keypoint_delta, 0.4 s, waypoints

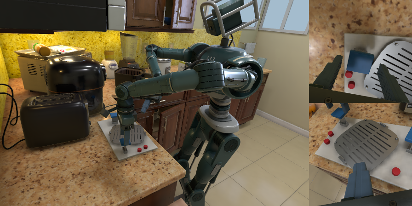R -23 450 867, -35 62 -70, -89 1 45, 0. L -88 463 641, -1 100 0, -36 0 93, 62. Base. Camera 549, 3 42 91, 100 -8 0

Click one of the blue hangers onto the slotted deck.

R500500500504500498496500502 L501526500499500499499500499 B500500500
